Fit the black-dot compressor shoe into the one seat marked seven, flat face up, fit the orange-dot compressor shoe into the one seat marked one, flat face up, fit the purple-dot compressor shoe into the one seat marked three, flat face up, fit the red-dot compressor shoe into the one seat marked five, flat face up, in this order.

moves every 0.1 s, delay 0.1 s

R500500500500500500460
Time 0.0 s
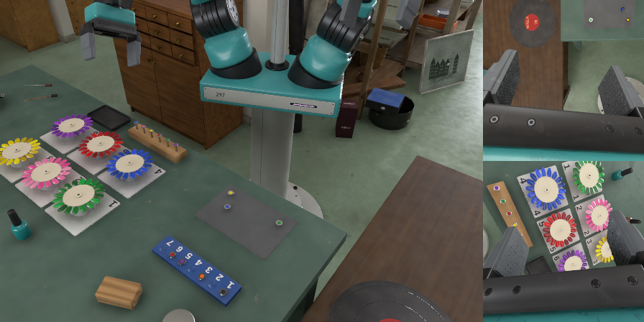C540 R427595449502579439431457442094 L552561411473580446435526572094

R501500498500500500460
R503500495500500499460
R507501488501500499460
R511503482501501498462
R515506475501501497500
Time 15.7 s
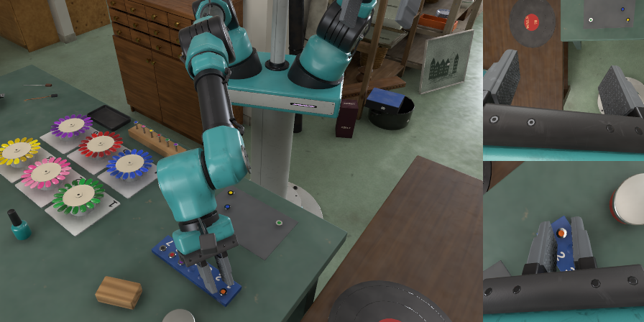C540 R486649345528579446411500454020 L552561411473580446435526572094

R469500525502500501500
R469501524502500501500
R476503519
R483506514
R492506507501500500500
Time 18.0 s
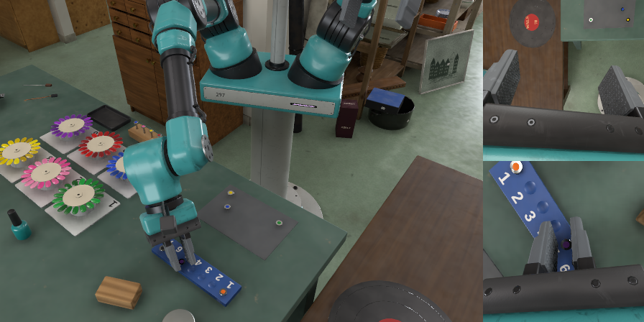C540 R470653358527581448411500454019 L552561411473580446435526572094

R500500500500500500497
hold
R500500500500500500497
R500497500
R500493500
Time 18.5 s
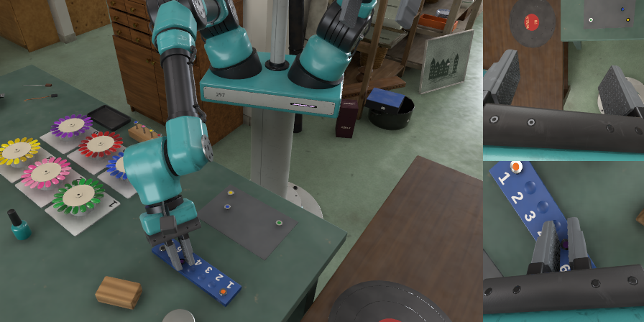C540 R470653358527581448411500454013 L552561411473580446435526572094

R503491498
R508491494
R514493489
R519497485
R519501485
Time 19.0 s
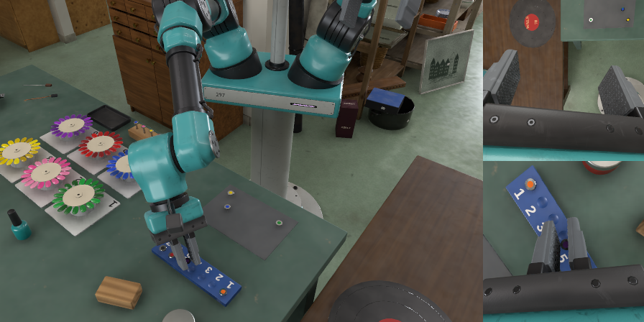C540 R475649355527581449411500454013 L552561411473580446435526571094

R515505488
R510506492
R505505496
R501503499
hold
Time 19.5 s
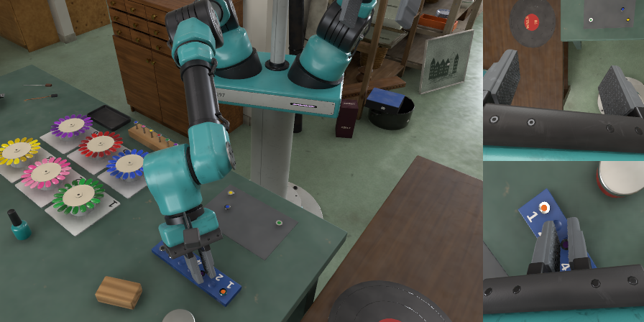C540 R480651350527581449411500454013 L552561411473580446435526572094

hold
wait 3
R500503500
R500505500
R500505500
R500502500
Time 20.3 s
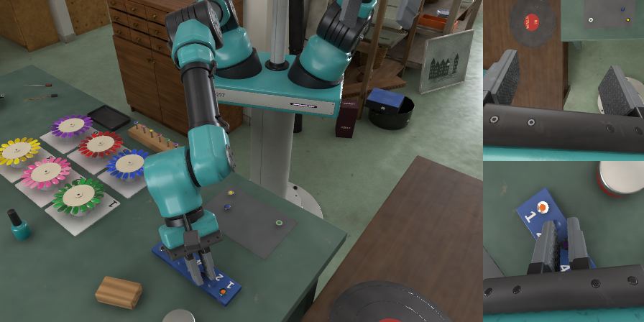C540 R480653350527581448411500454013 L552561411473580446435526572094

R500501500
R500501500500500500507
hold
R500500500
hold
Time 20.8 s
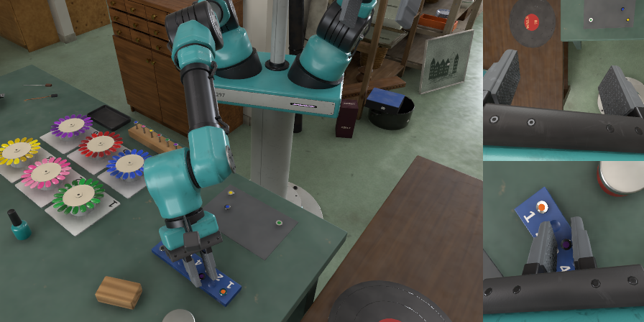C540 R480653350527581448411500454020 L552561411473580446435526572094

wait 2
R500496500
R499492501
R496490504
R491491508501500501500
R483494513
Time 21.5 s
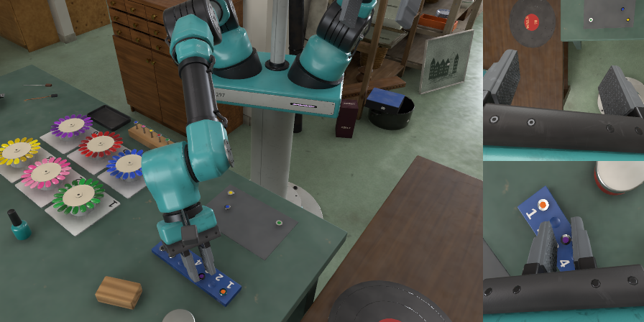C540 R479650351527582449411500454020 L552561411473580446435526572094

R478498516502500501500
R476500519
R477501519502500501500
R481503514
R488506510
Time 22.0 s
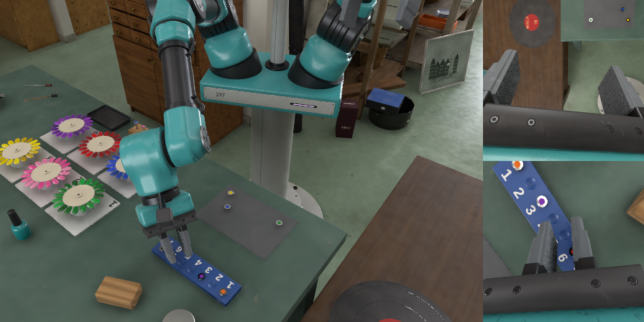C540 R467649360525583451411500454020 L552561411473580446435526572094

R494507505
R498505502
hold
hold
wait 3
R500502499
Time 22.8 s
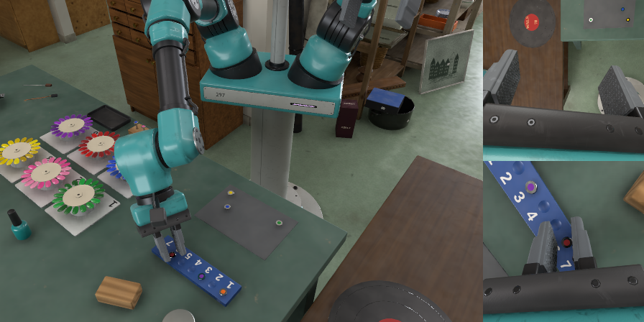C540 R465651362525584451411500454020 L552561411473580446435526572094

R500504499
R500505500
R500503500
hold
hold
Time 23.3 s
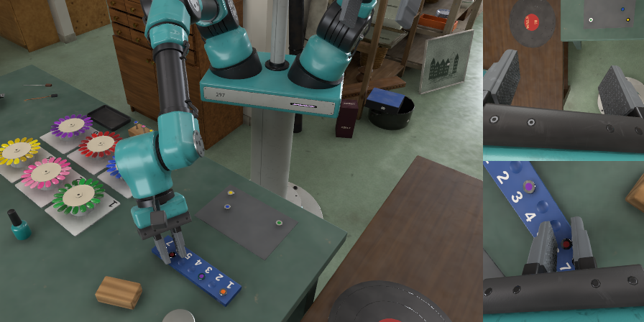C540 R465653362525584451411500454020 L552561411473580446435526572094

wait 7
R500501500
hold
hold
hold
hold
R500500500500500500497
R500500500500500500496
hold
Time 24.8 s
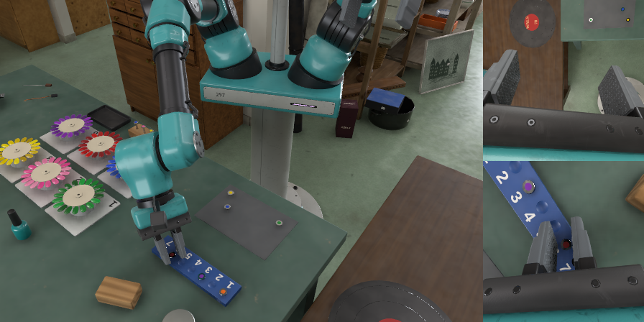C540 R465653362525584451411500454017 L552561411473580446435526572094

R500500500500500500497
hold
R500500500500500500497
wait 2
R500498500500500500496
R500494500500500500509
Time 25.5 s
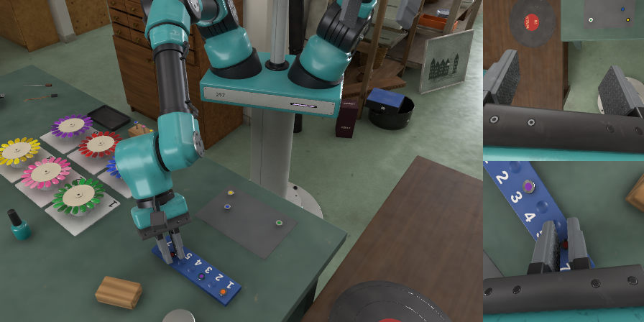C540 R465653362525584451411500454013 L552561411473580446435526572094

R501490499
R504490497
R507492495
R509497493
R509501492
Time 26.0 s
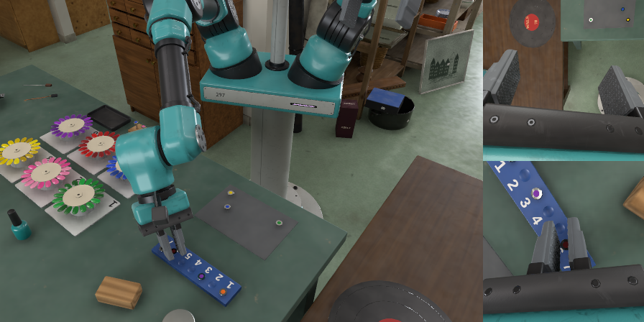C540 R467649361525584451411500454013 L552561411473580446435526572094

R508506493
R505506496
R502506498
hold
R500501500
